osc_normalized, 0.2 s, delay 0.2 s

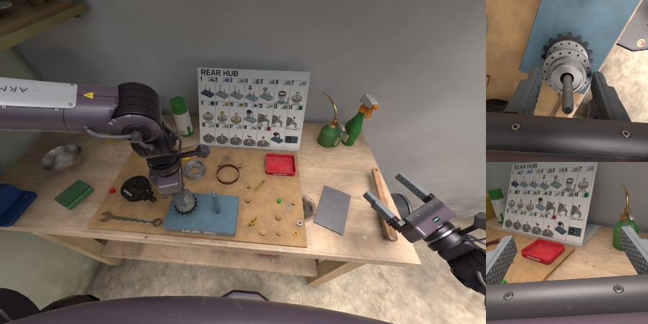R 418 -337 207, 86 52 0, 52 -86 0, 110. L 391 199 154, 0 0 -100, -95 -31 0, 51. Base. Camera 130 5 629, 63 5 -78, 8 -100 0

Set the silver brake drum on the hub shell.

[0.000, 0.000, 0.000, 0.000, 0.000, 0.000, -1.00, 0.006, 0.001, 0.164, 0.002, -0.001, 0.007, 0.07, 0.000, 0.000, 0.000]
